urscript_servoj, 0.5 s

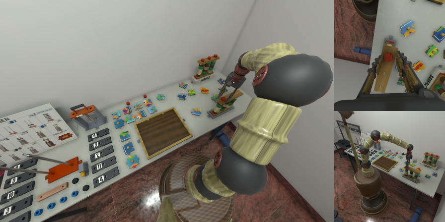R joints 34 6 27 86 0 62 22, 500 -311 222, -1 1 -100, 82 57 0, 42. Torso joints 84. Base. Head -9 56. Camera 46 177 823, 55 -9 -83, -16 -99 0
servoj([0.5868, 0.1027, 0.4693, 1.4979, 0.0019, 1.0775, 0.3806])
rq_move(174)
set_torso([0.084])
set_base([0.000, 0.000, 0.0000])
set_head([-0.1592, 0.9767])

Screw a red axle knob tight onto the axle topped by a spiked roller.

servoj([0.5820, 0.1062, 0.4656, 1.4973, -0.0112, 1.0798, -0.7134])
